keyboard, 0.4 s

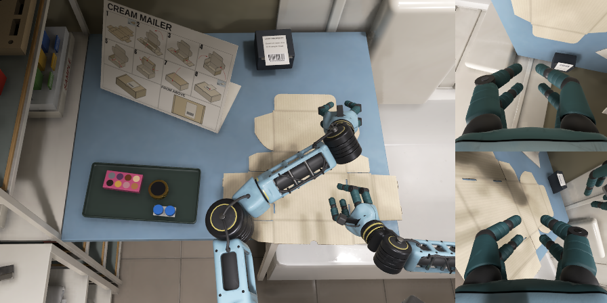R 302 1154 398, -31 51 80, 38 -71 60, 28, tips 19 -22 131, 19 22 131, -19 22 131, -19 -22 131. L 295 1068 603, 19 64 74, -97 23 5, 19, tips 19 14 131, 19 -22 131, -19 -22 131, -19 20 131. Base. Camera 2159, 0 91 41, 100 0 0

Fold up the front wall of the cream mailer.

R> a6 f33 s65 k10 q1 l16 L> a37 f92 s70 k26 e7 x18 thumb 0 -7 0 index 0 7 0 middle 0 7 0 ring 0 -7 0
